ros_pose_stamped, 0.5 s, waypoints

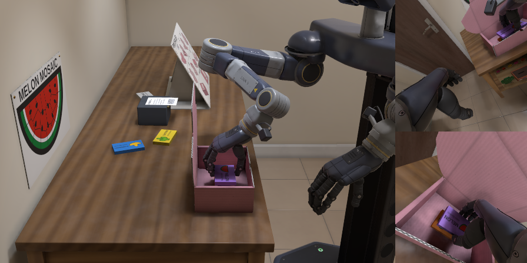R 465 -44 836, -1 -8 -100, 88 -47 3, 52, tips 15 15 124, 21 81 125, 4 82 126, -13 81 122, -28 78 109. L 393 299 917, 3 -1 -100, -94 34 -3, 76, tips 15 -2 124, 21 -92 126, 4 -93 126, -12 -93 122, -28 -94 107. Base. Camera 1022 888 1464, -41 -81 -42, -89 45 -1
right_pose: {position: {x: 0.4654, y: -0.0443, z: 0.8359}, orientation: {x: 0.858, y: 0.512, z: -0.023, w: 0.031}}
right_gripper: {position: 0.0523}
right_thumb: {thumb_x: 0.0146, thumb_y: 0.0145, thumb_z: 0.1244}
right_index: {index_x: 0.0213, index_y: 0.0814, index_z: 0.1255}
right_middle: {middle_x: 0.0040, middle_y: 0.0823, middle_z: 0.1258}
right_ring: {ring_x: -0.0131, ring_y: 0.0811, ring_z: 0.1216}
right_little: {little_x: -0.0277, little_y: 0.0784, little_z: 0.1092}
left_pose: {position: {x: 0.3934, y: 0.2987, z: 0.9168}, orientation: {x: -0.574, y: 0.819, z: -0.014, w: 0.009}}
left_gripper: {position: 0.0757}
left_thumb: {thumb_x: 0.0149, thumb_y: -0.0015, thumb_z: 0.1244}
left_index: {index_x: 0.0213, index_y: -0.0919, index_z: 0.1255}
left_middle: {middle_x: 0.0043, middle_y: -0.0926, middle_z: 0.1256}
left_ring: {ring_x: -0.0125, ring_y: -0.0927, ring_z: 0.1217}
left_little: {little_x: -0.0278, little_y: -0.0944, little_z: 0.1073}
base: {forward: 0.0000, left: 0.0000, turn_left: 0.000}

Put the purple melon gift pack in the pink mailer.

right_pose: {position: {x: 0.4651, y: -0.0446, z: 0.8107}, orientation: {x: 0.858, y: 0.513, z: -0.023, w: 0.031}}
right_gripper: {position: 0.0375}
right_thumb: {thumb_x: 0.0146, thumb_y: 0.0235, thumb_z: 0.1234}
right_index: {index_x: 0.0213, index_y: 0.0764, index_z: 0.1255}
right_middle: {middle_x: 0.0040, middle_y: 0.0793, middle_z: 0.1258}
right_ring: {ring_x: -0.0131, ring_y: 0.0798, ring_z: 0.1214}
right_little: {little_x: -0.0277, little_y: 0.0779, little_z: 0.1091}
left_pose: {position: {x: 0.3935, y: 0.2987, z: 0.9170}, orientation: {x: -0.574, y: 0.819, z: -0.014, w: 0.009}}
left_gripper: {position: 0.0759}
left_thumb: {thumb_x: 0.0149, thumb_y: -0.0017, thumb_z: 0.1244}
left_index: {index_x: 0.0212, index_y: -0.0916, index_z: 0.1255}
left_middle: {middle_x: 0.0043, middle_y: -0.0928, middle_z: 0.1257}
left_ring: {ring_x: -0.0125, ring_y: -0.0929, ring_z: 0.1217}
left_little: {little_x: -0.0279, little_y: -0.0946, little_z: 0.1076}
